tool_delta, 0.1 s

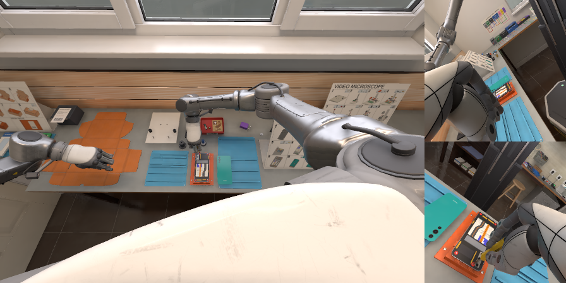R -72 720 382, 1 100 -5, 1 -5 -100, 4, tips 17 41 133, 25 61 134, 7 62 134, -11 36 73. L -407 593 217, 30 95 0, -95 30 0, 0, tips 23 -48 87, 19 -50 134, 6 -47 80, -11 -44 71. Base. Head -18 60. Camera 834, 0 87 50, 100 0 0

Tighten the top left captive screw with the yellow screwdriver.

R501500502500496553496t504519492i499491497m499490496r500500500 L500500500t500500500i499499500m500500500r500500500 B500500500 E501500
